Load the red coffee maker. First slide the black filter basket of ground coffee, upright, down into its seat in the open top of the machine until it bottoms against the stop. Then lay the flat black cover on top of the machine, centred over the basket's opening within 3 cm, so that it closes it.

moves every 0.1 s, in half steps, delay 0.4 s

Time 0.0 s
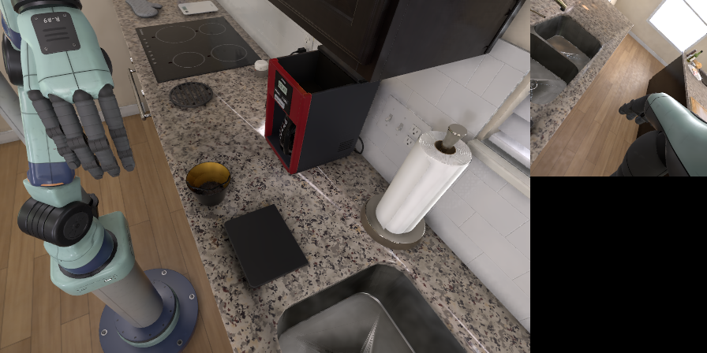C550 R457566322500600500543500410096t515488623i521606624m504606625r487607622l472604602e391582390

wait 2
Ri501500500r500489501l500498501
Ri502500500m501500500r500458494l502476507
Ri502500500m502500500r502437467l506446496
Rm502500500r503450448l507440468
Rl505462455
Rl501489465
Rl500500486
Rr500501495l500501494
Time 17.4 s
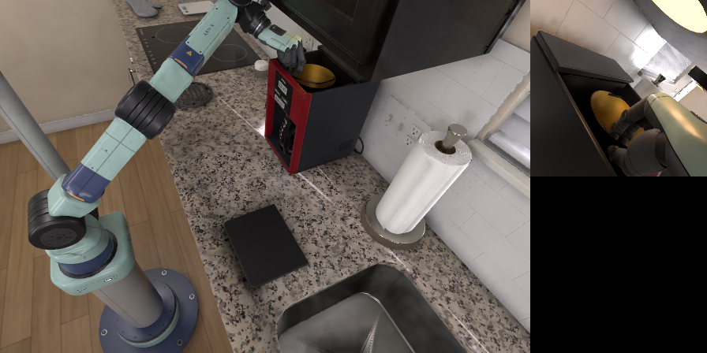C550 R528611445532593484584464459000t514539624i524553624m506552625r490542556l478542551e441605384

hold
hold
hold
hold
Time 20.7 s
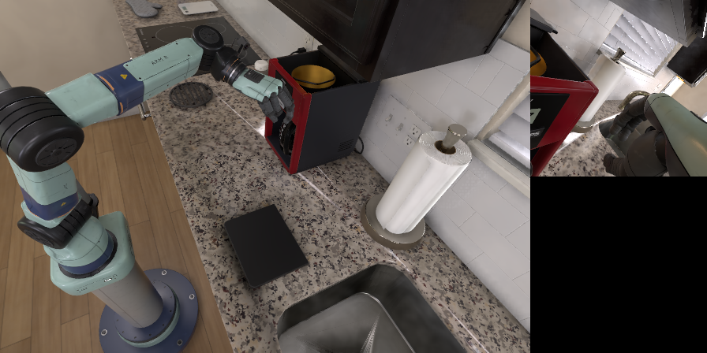C550 R518619392540590484577457453024t515527624i524566625m506566625r490540566l478539560e416581335

R519588405515526521500e530526458
R520594415517528523500e540530464
R523604422518530524500e552538466
R523608431518530524500e559546468
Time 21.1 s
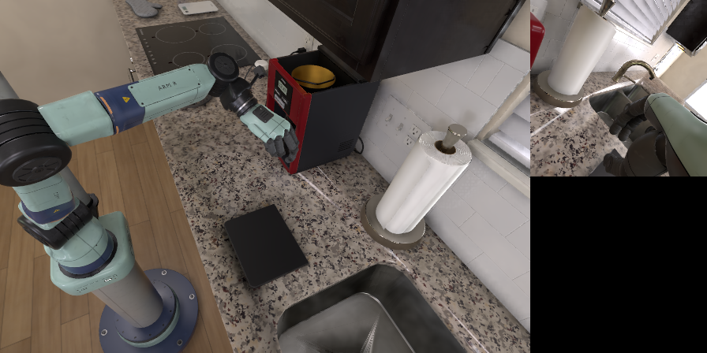C550 R520633373527595486574471439024t515527624i524566625m506566625r490540566l478539560e416582328

R522602439517528523500e558546469
R518590448514524520500e552544474
R514568461510518515500e540534482
R509548474506514510500
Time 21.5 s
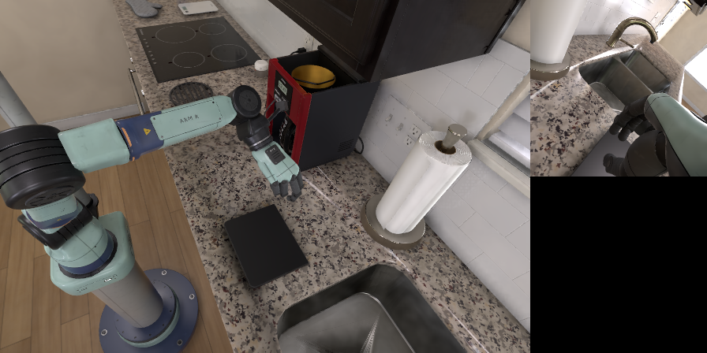C550 R523651359511599494564488424024t515527624i524566625m506566625r490540566l478539560e424589322

R505524488
R503510495
hold
hold
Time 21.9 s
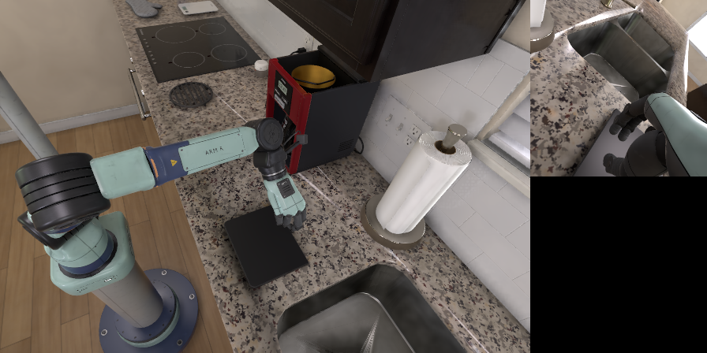C550 R526664351500600500555500416024t515527624i524566625m506566625r490540566l478539560e432595318

hold
R505504503t500494500i500506500m500507500
R515510508t500482500i500518500m500518500
R527522516
R537532521
R535540523503498500500i500503500
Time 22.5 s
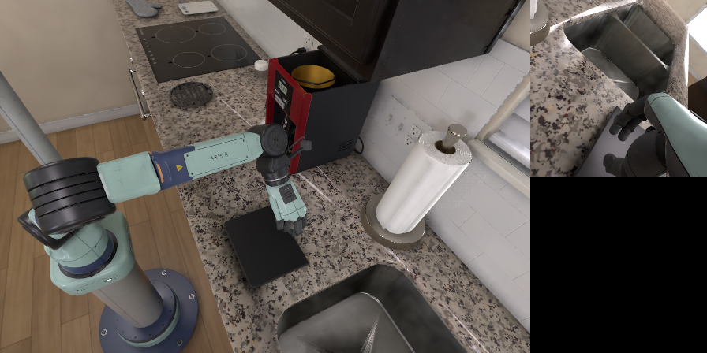C550 R526665351499600501553501415024t515527624i524567625m506566625r490540566l478539560e433596318

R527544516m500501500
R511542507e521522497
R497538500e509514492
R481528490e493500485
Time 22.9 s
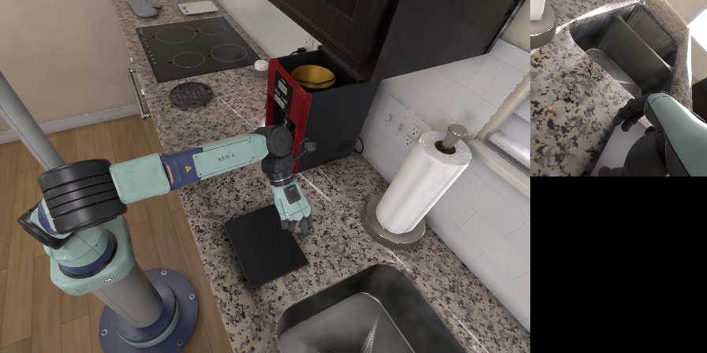C550 R531669353499600501553501415059t515510624i524584625m506584625r490540566l478539560e439600320

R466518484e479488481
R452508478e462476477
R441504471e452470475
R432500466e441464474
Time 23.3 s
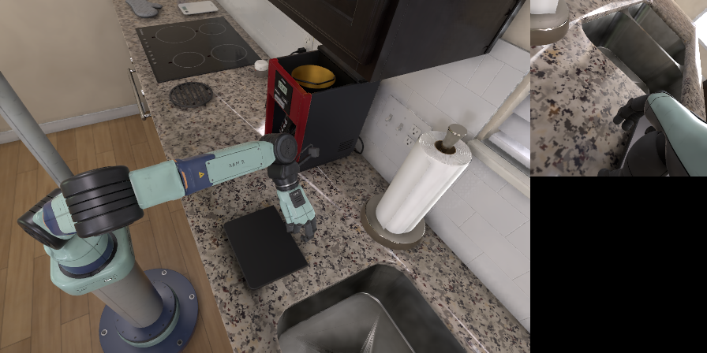C550 R533677355499600502554502416060t515509624i524584625m506584625r490540566l478539560e441603319

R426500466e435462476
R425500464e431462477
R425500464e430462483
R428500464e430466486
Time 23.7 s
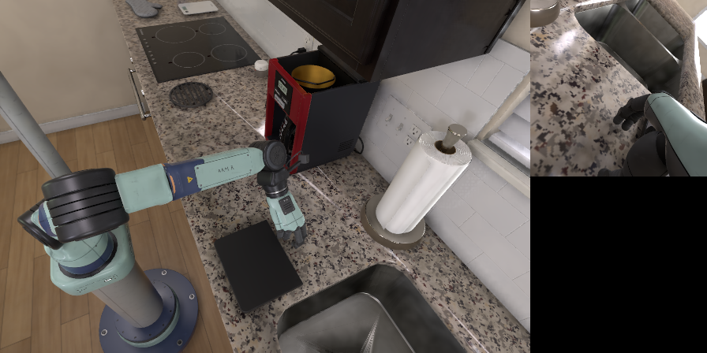C550 R524679351499600502554502416060t515509624i524584625m506584625r490540566l478539560e433598315

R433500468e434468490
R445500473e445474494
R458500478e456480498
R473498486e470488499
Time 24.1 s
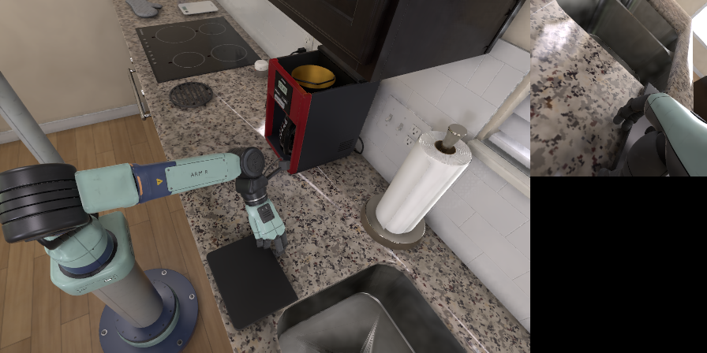C550 R513679345500600502554502416060t515509624i524584625m506584625r490540566l478539560e424593312

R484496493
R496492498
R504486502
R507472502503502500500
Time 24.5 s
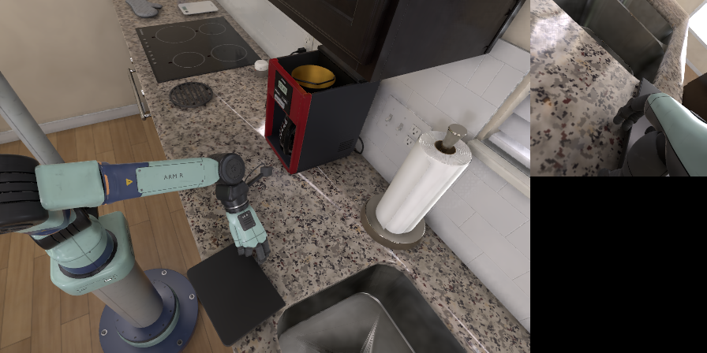C550 R501679339499600502554502416060t515509624i524584625m506584625r490540566l478539560e412587311

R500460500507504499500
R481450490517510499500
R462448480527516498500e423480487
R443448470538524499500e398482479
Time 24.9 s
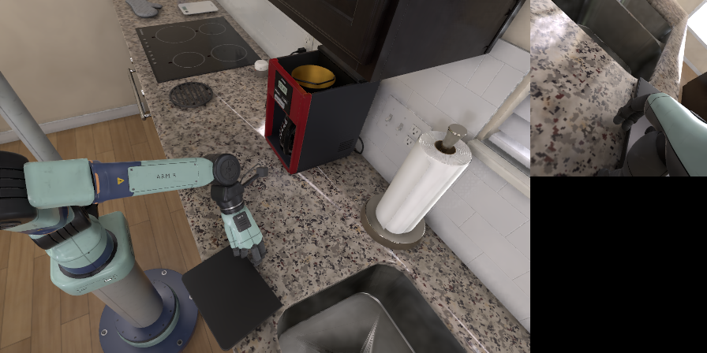C550 R501677339499600502554502416060t515509624i524584625m506584625r490540566l478539560e411586311

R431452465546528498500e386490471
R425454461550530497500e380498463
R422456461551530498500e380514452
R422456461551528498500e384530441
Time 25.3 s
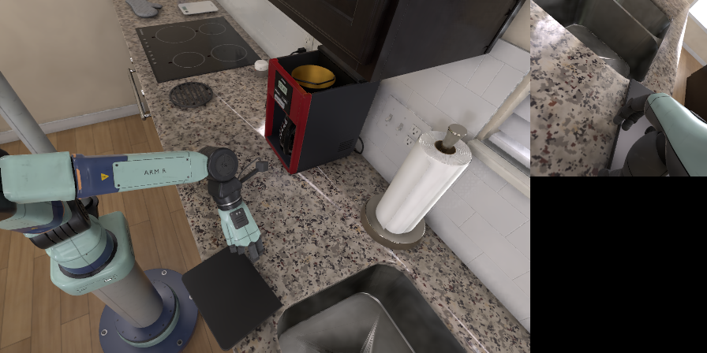C550 R497668338501599513548511413060t515509624i524584625m506584625r490540566l478539560e398583309

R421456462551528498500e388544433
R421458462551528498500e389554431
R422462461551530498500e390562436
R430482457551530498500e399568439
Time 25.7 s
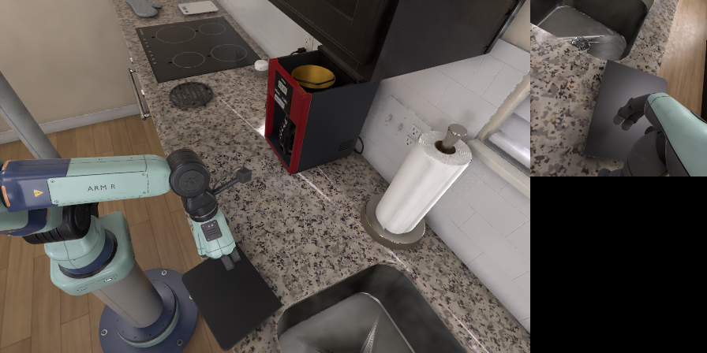C550 R486661333506592538534534412060t515509624i524584625m506584625r490540566l478539560e382583305

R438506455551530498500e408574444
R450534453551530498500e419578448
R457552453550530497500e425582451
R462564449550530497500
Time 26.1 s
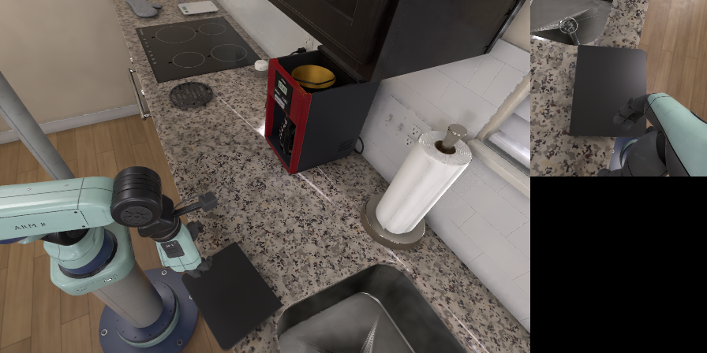C550 R471652326518574565518562424060t515509624i524584625m506584625r490540566l478539560e358594291

R464570449550528497500
R464572449550528497500
R466570453550528497500
R472568464546528498500e443590480
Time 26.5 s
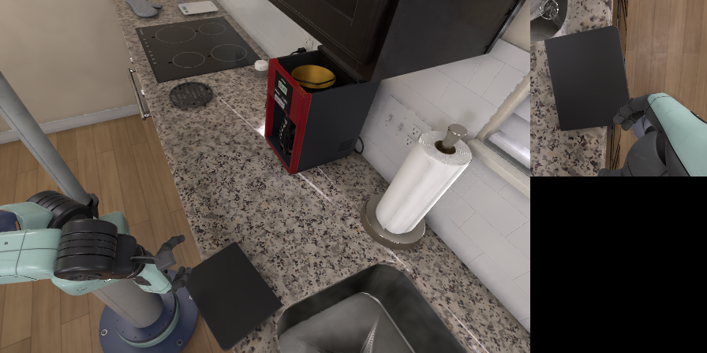C550 R462657318533551580507583444060t515509624i524584625m506584625r490540566l478539560e344609282

R484566475544526499500
R499562493538524499500
R511556507533520498500
R514542514523516499500
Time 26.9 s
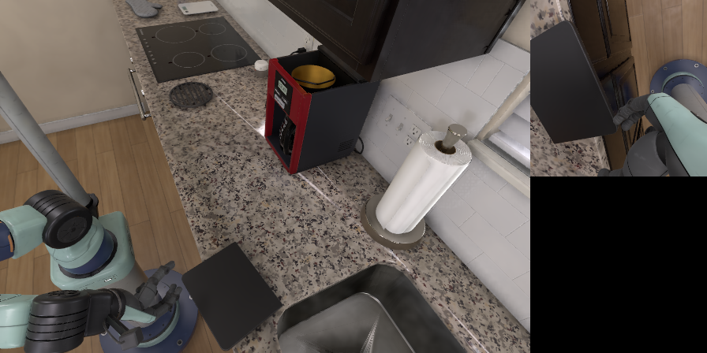C550 R457668310548524584502596472060t515509624i524584625m506584625r490540566l478539560e332625277

R513530512516510500500
R508516506
hold
hold
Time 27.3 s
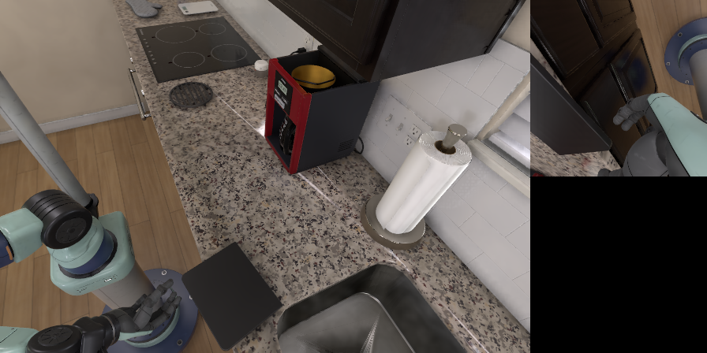C550 R457678308560504580500600495060t515509624i524584625m506584625r490540566l478539560e329636274

hold
R505500493t500507500i500494500m500494500e505508493
R510500484500496500500t500513500i500488500m500488500
R520500468500492500500t500508500i500492500m500492500
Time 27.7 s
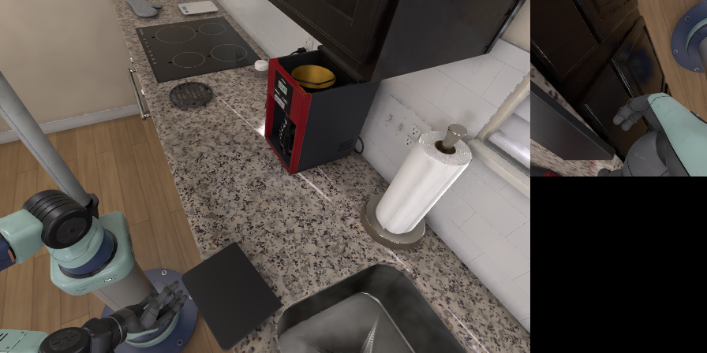C550 R458681310563500578500600500060t515509624i524584625m506584625r490540566l478539560e329637273

R528500455500488500500t500508499m500497499r500500499l501500499
R534500447500486500500t500502500i500496500m500497500r500500501l501500500e551520467
R537500442500486500500t500502500r500500501e555522466
R538500439500486500500t501509499i500495499m500494499r500500499l500500499e558522466
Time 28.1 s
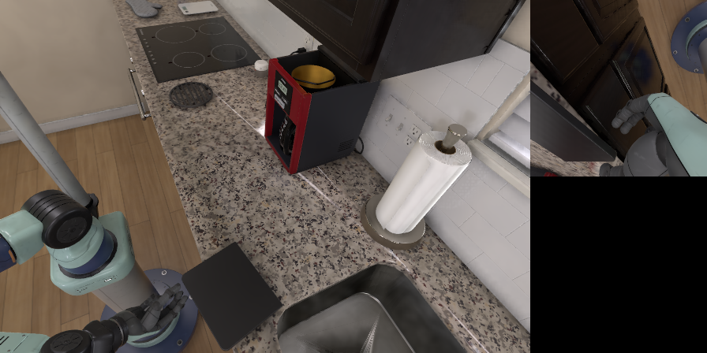C550 R459681308562500579500600500043t515518624i524576625m506576625r490540566l478539560e330638272

R539502441500486500500t500501500i500499500m500499500r499500500l500499500e561518469
R537502448500486500500t500509498i500495499m500495498r500500499l500500499e560516472
R536502459500488500500t499496501i500501501m500501501r500500501l500500501e556514476
R533500483500492500500e545508482
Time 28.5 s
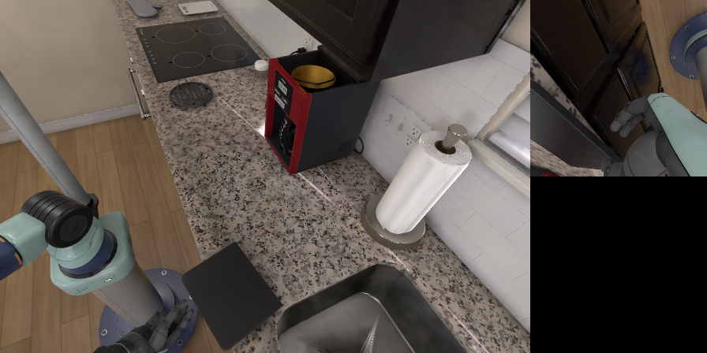C550 R465681299555500584500600500035t515522624i524571625m506572625r490540566l479539560e338641266

R529500504e535502489
R525498526500498500500t500498500e526498494
R523500536e520496496
R522500542e519494497
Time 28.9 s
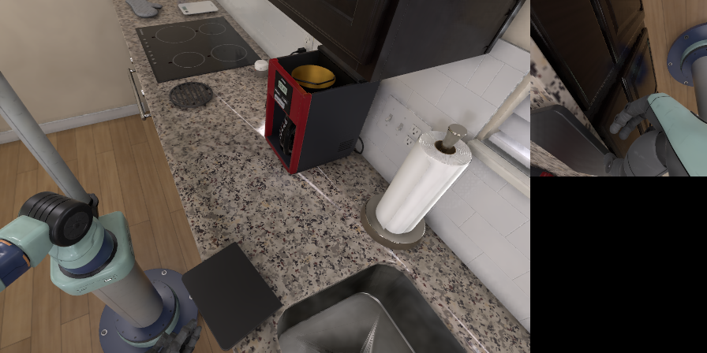C550 R472681290547500588500600500031t515524624i524570625m506570625r490540566l479539560e351645261

R521500540e519494497
R517500533e516494497
R511500522e512496498
Re507498499
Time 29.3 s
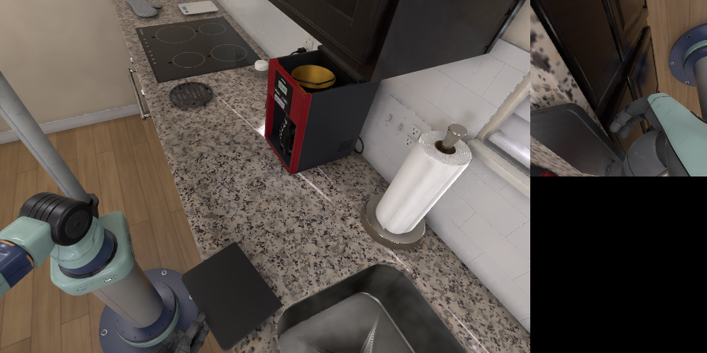C550 R476681295546500589500600500033t515522624i524571626m506571625r490540566l479539560e355644260

hold
hold
Rt500505500i500494500m500495500
hold
